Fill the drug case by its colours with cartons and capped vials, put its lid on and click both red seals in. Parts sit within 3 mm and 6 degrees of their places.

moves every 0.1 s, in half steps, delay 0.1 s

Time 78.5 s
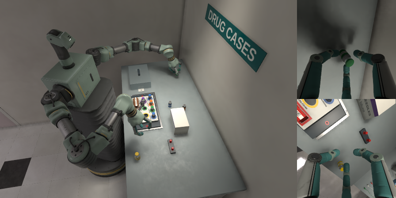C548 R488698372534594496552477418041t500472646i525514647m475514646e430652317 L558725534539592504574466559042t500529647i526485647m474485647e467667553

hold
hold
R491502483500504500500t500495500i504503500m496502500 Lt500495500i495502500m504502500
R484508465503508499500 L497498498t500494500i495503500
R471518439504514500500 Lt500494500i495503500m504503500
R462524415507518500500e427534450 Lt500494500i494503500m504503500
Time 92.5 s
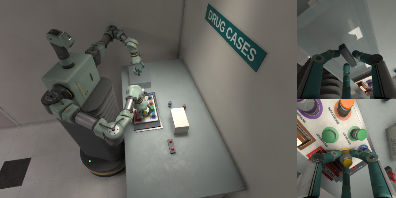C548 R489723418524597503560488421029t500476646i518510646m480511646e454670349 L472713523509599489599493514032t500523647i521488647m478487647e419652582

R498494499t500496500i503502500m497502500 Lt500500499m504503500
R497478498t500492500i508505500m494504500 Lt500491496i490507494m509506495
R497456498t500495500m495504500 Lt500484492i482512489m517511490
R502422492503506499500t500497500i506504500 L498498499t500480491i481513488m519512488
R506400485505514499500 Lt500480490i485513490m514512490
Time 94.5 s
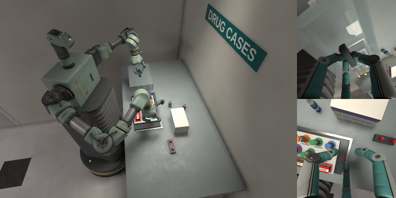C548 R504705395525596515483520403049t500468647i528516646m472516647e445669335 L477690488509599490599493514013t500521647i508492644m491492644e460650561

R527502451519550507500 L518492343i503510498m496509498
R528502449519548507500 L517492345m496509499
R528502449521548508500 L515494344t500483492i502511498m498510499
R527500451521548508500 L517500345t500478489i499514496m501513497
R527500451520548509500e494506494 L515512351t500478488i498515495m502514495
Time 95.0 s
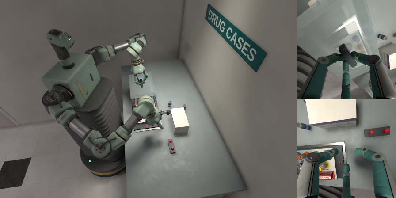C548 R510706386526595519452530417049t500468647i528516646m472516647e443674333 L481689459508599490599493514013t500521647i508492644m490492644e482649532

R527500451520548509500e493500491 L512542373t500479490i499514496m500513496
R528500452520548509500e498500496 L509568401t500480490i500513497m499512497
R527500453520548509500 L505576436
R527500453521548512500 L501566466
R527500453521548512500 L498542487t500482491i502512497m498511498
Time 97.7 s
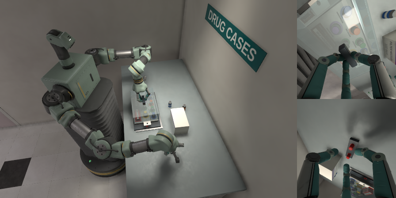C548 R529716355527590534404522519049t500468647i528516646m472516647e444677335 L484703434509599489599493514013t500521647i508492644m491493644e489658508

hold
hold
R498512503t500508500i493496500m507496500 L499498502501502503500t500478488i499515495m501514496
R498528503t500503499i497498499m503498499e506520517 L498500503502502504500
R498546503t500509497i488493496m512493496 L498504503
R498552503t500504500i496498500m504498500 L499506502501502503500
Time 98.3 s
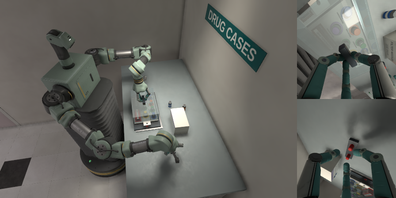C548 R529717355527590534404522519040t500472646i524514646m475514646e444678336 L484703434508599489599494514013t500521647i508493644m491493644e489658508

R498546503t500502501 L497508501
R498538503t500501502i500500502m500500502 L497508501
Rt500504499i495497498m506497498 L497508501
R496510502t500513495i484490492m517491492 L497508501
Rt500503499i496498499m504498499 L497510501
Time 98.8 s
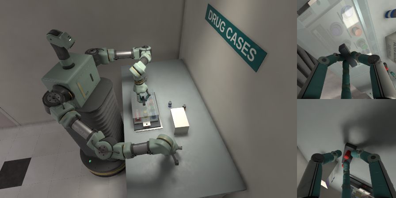C548 R530726356527590534404522519024t500479646i517510645m483510645e443683338 L484706434506599490599495513013t500521647i508493644m491493644e489659509

Rt500507498i492496497m508495497 L497514501t500478489i500514496m500513496
Rt500493503i509505505m490505505 L497514501
R497498501m491505504 L499514502
Rt500493503i509505504m490506504 L499510502t500479489
Rt500498501i503502501m497502501 L497508501
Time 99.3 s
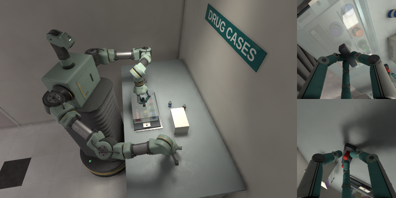C548 R530727356527590534404522519026t500478646i517510646m482510647e443684338 L484709434506599490599495513013t500521647i508492644m491493644e489661509

L497504501
Rt500501499
Ri502501501
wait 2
Rt500504500i497498500m505497499 Lt500489495i498505498m501504498
R497500501i496498500 Lt500501500i499500500m501500500
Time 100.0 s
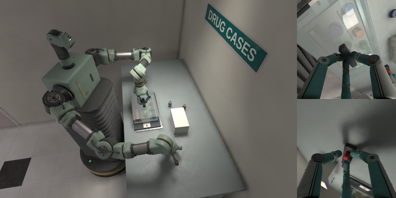C548 R530727356527590534404522519028t500478646i518510646m480512647e443684338 L484710434506599490599495513013t500521647i508492644m491493644e489662509

Rt500504500i496498500m505497499 Lt500502500i502499500m499499500
Rt500504500i496498500m504498500 Lt500503500i503499500m497499500
Rt500504500i496498500m504498500 Lt500503500i504499500m496499500
Rt500504500i496498500 L498494503t500507500i512495501m489496501
Rt500504500i496497500m504498500 L498482503t500509500i516493502m485493502
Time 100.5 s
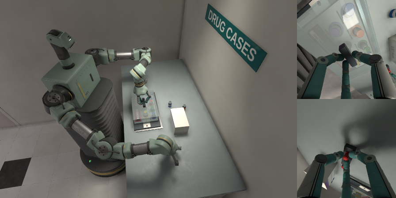C548 R530727355527590534404522519015t500484646i513508647m487508646e443684338 L484710434506599490599495513019t500525647i510490644m489491644e489662509

R496492502t500502499i497498498m503498499 L500466504499498497500t500506500i514494502m486494502
R494476506500498500500t500507496i490494494m510494494 L503450511495496488500i509497501
R488456512500496500500t500513493i483490489m516490489 L508442518492494479500i505499501
R472442532496484500500t500514492i481489487m518490488 L509448524488492470500m498499501
R451438555493472500500m516490489 L510458527487490467500
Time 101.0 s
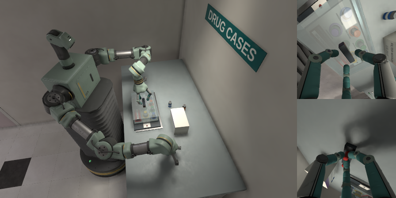C548 R529725356527590534404522518010t500486646i512506647m489507646e443683337 L485704435511599488599491514047t500533647i527484646m473484646e489658510

R432454576490460501500t500511494i484492490m512491492 L508472526488492472500
R422468586491454504500t500508496i487494492m509492494 L507482520492494479500
R417482593491450504500
R415490594492448505500t500510495i485493491m511491493e497508501
R415490594494448503500t500512494i484492490m513490492
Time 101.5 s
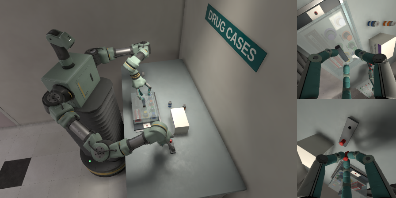C548 R518717369518592534403522494009t500486646i511505646m490507645e441681333 L487699439528594483595476520049t500533647i528484647m472484647e488655516

R414492595495448504500t500513493i482491488m515489490
R414490595496448502500
R414492595498448503500t500511495i484493491m512491493
R419498591500448504500t500509496i487495493m509492494
R425506584500452504500
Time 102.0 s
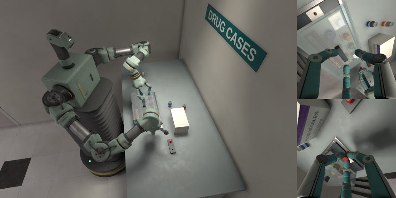C548 R502716386505594535410519461009t500487645i511505646m490507645e440682333 L488699439529594482595475520049t500533647i528484647m472484647e488655516

R443520562501464503500
R462528540502478501500
R479526520
hold
R496506502500498500500
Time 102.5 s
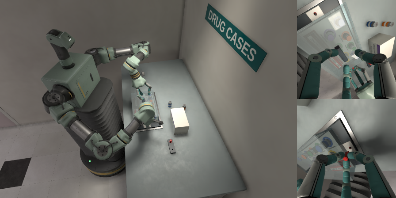C548 R491719398496594535420518442009t500486646i510506646m489506645e441685336 L488699439529594482595475520049t500533647i528484647m472484647e488655516

R497500501
hold
hold
R497504501498500496500
R497512498496500495500
R497518498496500495500e495518504
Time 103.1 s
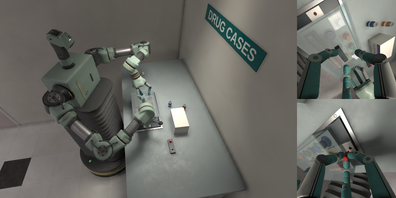C548 R491720398495594535421518441009t500486646i510506646m489506645e441685336 L488699439529594482595475520049t500533647i528484647m472484647e488655516

R497520498
R496518500
R497516501
R497514501499500497500
R497514501
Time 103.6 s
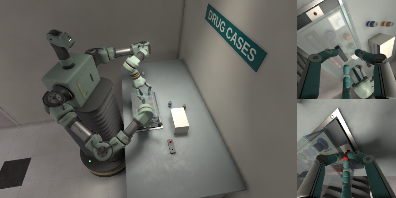C548 R491724398497594533421518441009t500486646i510506646m489506645e440688336 L488699439529594482595475520049t500533647i528484647m472484647e488655516

R496516502
R496520502t500511494i486492491m511491493
R495524504t500512494i484491490m513491492
R495526504t500514493i483491489m515490491
R494528506
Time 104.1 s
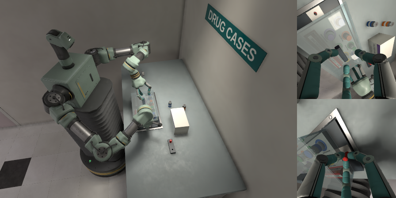C548 R491726398499594533422519441009t500486645i510506645m489506645e439690336 L488698439529594482595475520049t500533647i528484647m472484647e488655516

R494532506
Rt500513493i483490489m517491490
R494528506
R495512504
R496504502
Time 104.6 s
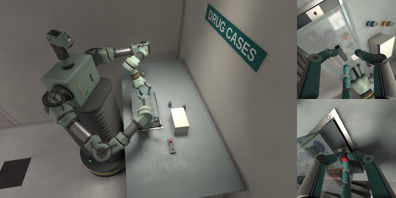C548 R491728398499594533422520441009t500486645i510505645m489505645e438691336 L488698439529594482595475520049t500533647i528484647m472484647e488655516

R496496502
R499492502
hold
R497496501
Rt500509496i488494493m511494494
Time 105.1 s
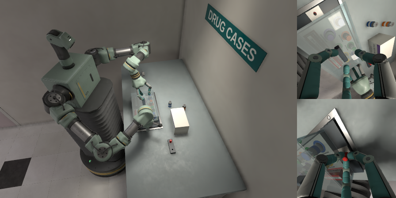C548 R491728398498595533421519441009t500486645i510505645m489506645e439690336 L488699439529594482595475520049t500533647i528484647m472484647e488655516

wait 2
R497496501t500505498i494497497m506497497 Lt500494500i495503500m508505500
Rt500500499i499500500m501500500 Lm509505500
Rt500499500i501501500m499501500 Lt500494500i495503500m505503500
Rt500498500i502501500m498501500 Lt500494500i495503500m504502500
Rt500498500i502501500 Lt500497499i497502499m503502499
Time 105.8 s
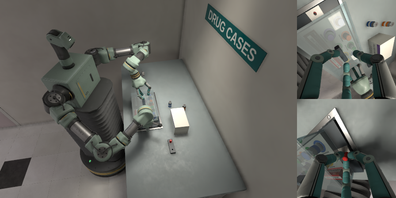C548 R491727398498594533421519441012t500484646i511506646m488507646e439690336 L488699439529594482595475520036t500527647i523487647m479488647e488655516

R497494501m498501500 Lt500493497i491505496m510506496
R498480499i502501500 Lt500496499i496502499m504502499
R494460494498502499500t500499500i503502500m498501500 L499498497t500493498i492505497m508504497
R485432482493506496500i503502501m498502501 L507500483498498499500t500503502i503498502m496498502
R474412466488512493500t500499501i503502501 L519502465t500503502m495497502
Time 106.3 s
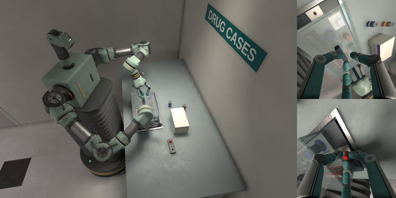C548 R491725398498595533421519441017t500482646i514507646m486508645e439689336 L488699439529594482595475520019t500519645i516491645m486492645e488655516

R459408443481518489500m498501501e483444450 L534508434496494500500m494497502
R444418425474524485500t500499500 L549510408494494499500t500501500i502499501
R435432413472528481500 L559514388492492498500
R432442407471530478500e443436423 L566514376492492498500
R428448405472532477500 L568516373492492498500
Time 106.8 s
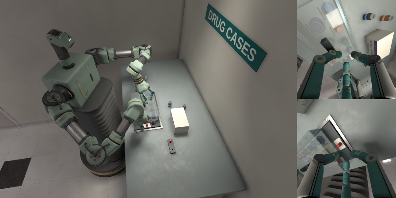C548 R484710387509597520416518448022t500481646i517509647m483509646e435679326 L495700427530594481594475524027t500522647i519489647m481489646e490657506

R430452406473532475500e427432422 L569516371492492498500
R433454409473530475500e427432431 L571516372490490497500e500506389
R438458417476528477500 L571516372489490498500e492502387
R449464433481522482500 L571514372489490498500e486508382
R461474452486516485500e455464469 L573514371489492498500e478514376
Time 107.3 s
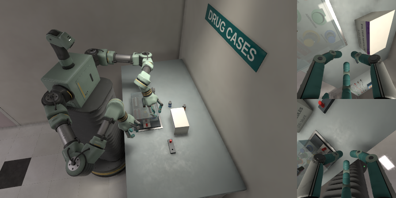C548 R472702368527596499411525462022t500480646i517509647m483509647e422666312 L508704402531592478592476531028t500522646i519489647m481489647e490659485

R477484472492510490500 L571516372489492498500e471508372
R488490488 L571518375490492497500e461504368
L565528385490492497500e455506367
L557538399490492497500e449516377
L539546430e456528405
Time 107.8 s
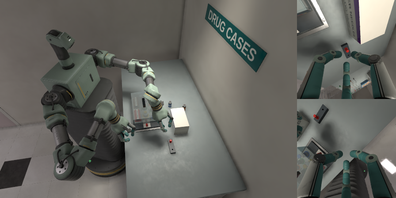C548 R468699362533594492410529467022t500480646i517509647m483509647e416662308 L522708378533591475590478537028t500522646i519489647m481489647e485660461

L522546459
L509534484
hold
hold
hold
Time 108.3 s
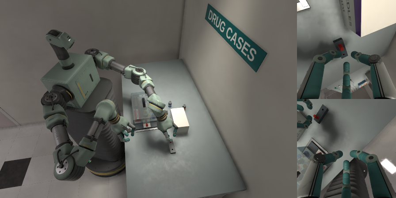C548 R467698362533594492410529467022t500480646i517509647m483509647e416661308 L528716368534590473589478540028t500522646i519489647m481489647e480664450

hold
hold
hold
L497496505
hold
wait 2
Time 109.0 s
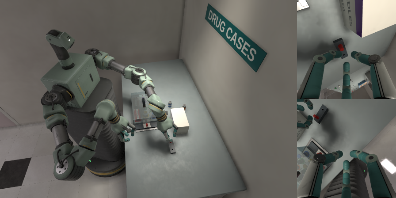C548 R468698362533594492410529467022t500480646i517509647m483509647e416661308 L528716368534590473589478540028t500522646i519489647m481489647e480664450

hold
L498510503
L498526503
L497544505
L497550505
L498546503
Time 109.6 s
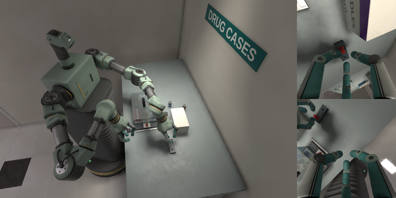C548 R467698362533594492410529467022t500480646i517509647m483509647e416661308 L528720369534590473589478540028t500522646i519489647m481489647e480666450

L498536503
L498522503
hold
hold
hold
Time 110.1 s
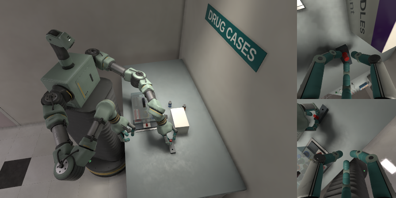C548 R467698362533594492410529467022t500480646i517509647m483509647e416661308 L528726369535590473589478540027t500522646i519489647m481489647e479671450

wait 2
Lt500495500i496502500m504502500
L496500502
Lt500495500i496502500m504502500
Lt500495500i496503500m504503500
Lt500495500i496502500m504503500
L498496503t500495500i496502500m504503500
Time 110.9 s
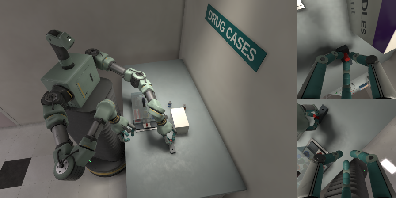C548 R468698362533594492410529467022t500480646i517509647m483509647e416661308 L528727369534590473589478540016t500516647i514492647m485492647e478671450

Lt500499500i499500500m501500500
L498494503t500495497i493504496m508504496
L498476503t500489494i486509491m515508491
L498450503t500485491i481511487m519511487
L496412507500502500500t500487492i482510488
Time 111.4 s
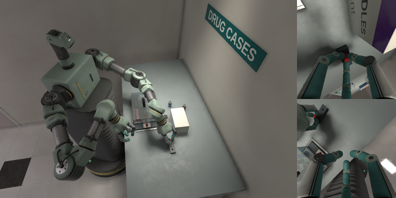C548 R468698362533594492410529467022t500480646i517509647m483509647e416661308 L528726369534590473589478540010t500512646i512493646m488493646e479671450

L493384517500504500500t500487493m517510489
L478380545502508501500
L464390576503514502500t500488494
L451418608505522503500
L443446629507526504500
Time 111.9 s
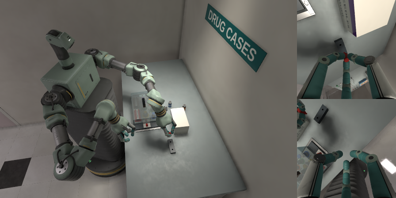C548 R467698361533594492410529467022t500480646i517509647m483509647e416661308 L526708373533590472590478537008t500511645i511494646m489493646e483659457

L436466641507528504500
L433476646507530504500
R499498502 L432480648507530504500
L432482648506532506500
L432484648506532506500
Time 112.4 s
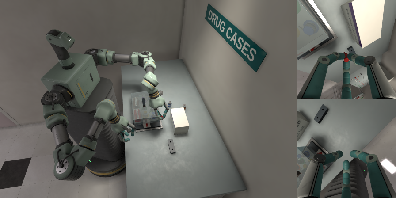C548 R468698362533594492410529467022t500480646i517509647m483509647e416661308 L514700398527592470596478519008t500511645i511494646m489493646e491655485

L432484648504532505500
L432484648504532505500
L433482646502532504500
L433482646502532504500
L433482646503530502500
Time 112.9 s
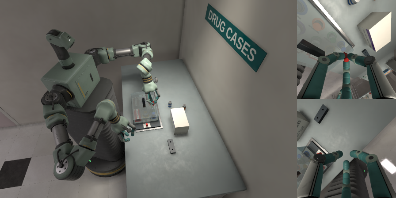C548 R468699362533594492410529467022t500480646i517509647m483509647e416662308 L502697425518593468598480499008t500511645i511494646m489493646e488653513

L433482646503530502500
L432484643502530504500
L433492642501532503500
L435508638501530503500
L443544620501526503500
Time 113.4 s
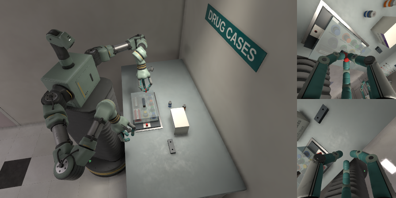C548 R468698362533594492410529467022t500480646i517509647m483509647e416662308 L489694452511594466596481479008t500511645i511494646m489493646e477652541

L453580595501520503500
L468612562501514503500
L482624534m516511490
L491608516
L494584506
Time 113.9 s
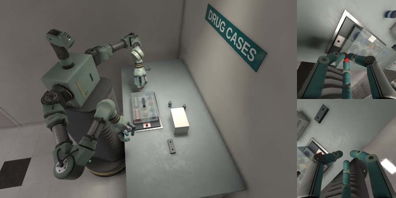C548 R468698362533594491410529467022t500480646i517509647m483509647e416662308 L481709470505594465593483467008t500511645i511494646m489494646e462660558

L496550502
hold
hold
hold
hold
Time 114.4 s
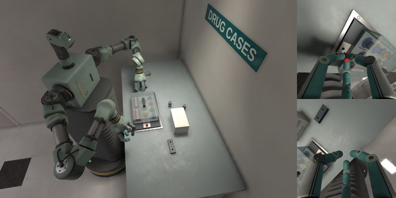C548 R468698362533594491410529467022t500480646i517509647m483509647e416662308 L481720470505594465592483466008t500512645i511494646m489494646e461665559

L498498499
hold
hold
L498498496
hold
hold
L499498497
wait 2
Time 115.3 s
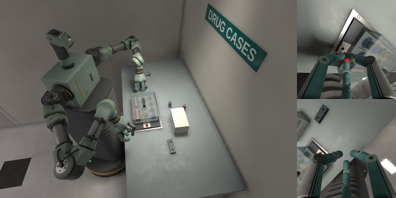C548 R468698362533594491410529467022t500480646i517509647m483509647e416662308 L481720470505594465593483466008t500512645i511494646m489494646e461665559

L500504500505500499500
L500510500508500498500
L500516500510500499500
L500518500
L498518499
L497516501
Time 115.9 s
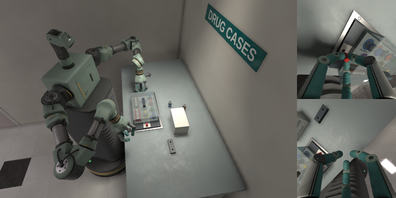C548 R468698362533594491410529467022t500480646i517509647m483509647e416662308 L481722470505595469592484465008t500512645i511494646m489494646e463665557

L497516501
L498514499
L498516499
L497518498
L497522498
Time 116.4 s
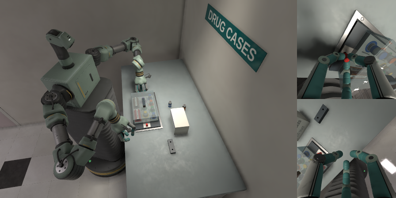C548 R468698362533594491410529467022t500480646i517509647m483509647e416662308 L481725470505595470592484465008t500512645i511494645m489494646e463667557

L495522497
L496526495
L496530495
Lt500487493m518509489
L497520498
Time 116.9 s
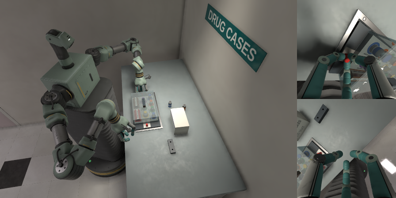C548 R468698362533594491410529467022t500480646i517509647m483509647e416662308 L481728470506595469592483465008t500512646i511494645m488495646e463668556

L497512498
L498504499
L500498500
L500492500
hold
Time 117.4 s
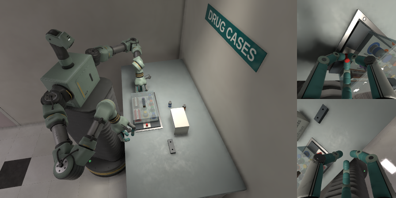C548 R468699362533594491410529467022t500480646i517509647m483509647e416662308 L481728470505595470592484465008t500512645i511494645m488495645e463668556

L497496501
L497498501
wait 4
L497498501
hold
hold
Lt500493497i491505495m509505495
L497496501t500499500i499500500m501500500
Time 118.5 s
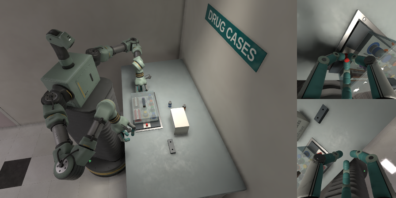C548 R468698362533594491410529467022t500480646i517509647m483509647e416662308 L481727470505595470592484465010t500512646i511493645m488494646e463668556

Lt500501500i501499500m499499500
Lt500503500i503499500m498499500
Li502499499m498499499
L497494501i502499500
L499480502i501500500
L501458505501498498500
L511430516505494496500
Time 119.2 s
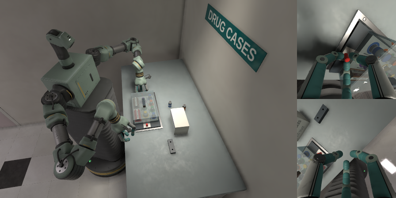C548 R468698362533594491410529467022t500480646i517509647m483509647e416662308 L481727470505595470592484465016t500515646i514492645m485492645e463668557

L523408532510488492500t500502500i501499501m499500501
L540404554517478487500t500503500m499499501
L553410571522472483500i502499501
L562422583527466478500m500499501
L567432588528464477500t500501501
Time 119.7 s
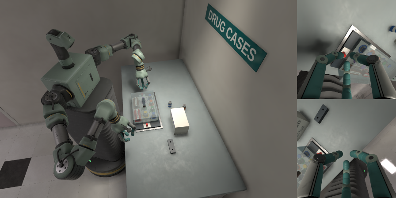C548 R468698362533594491410529467022t500480646i517509647m483509647e416662308 L486712477513596477594481472019t500518646i515491646m484492646e462659559

L565440587526466476500m500499500
L562446580523468476500
L549456566517474480500
L536466549512480484500
L522478529509488489500
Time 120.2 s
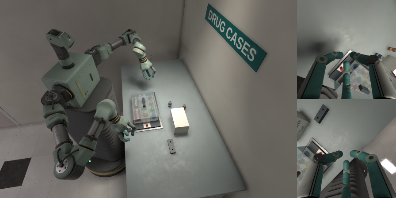C548 R468698362533594491410529467022t500480646i517509647m483509647e416662308 L499701494530595497595470489021t500519647i516491646m484491646e459652562

hold
hold
hold
L497498501500500500500
hold
